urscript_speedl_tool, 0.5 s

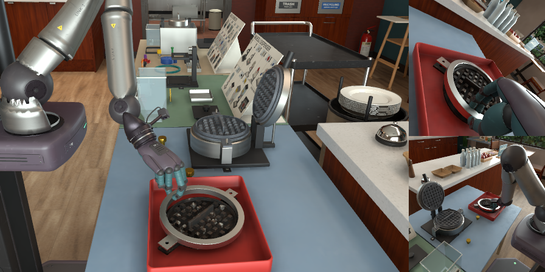R -65 531 772, 12 99 -10, 77 -16 -61, 11, tips 15 34 124, 24 60 126, 6 60 125, -10 41 57, -21 41 52. Base. Camera 581, 1 44 90, 100 -2 0

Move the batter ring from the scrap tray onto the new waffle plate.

speedl(in_tool([0.000, 0.006, 0.014, 0.00, 0.00, 0.00]), a=5)
rq_move(197)
set_thumb([-0.003, -0.032, 0.008])
set_index([0.003, 0.026, 0.005])
set_middle([0.002, 0.022, 0.005])
set_ring([0.002, 0.000, 0.000])
set_little([0.000, 0.000, 0.000])
set_base([0.000, 0.000, 0.000])
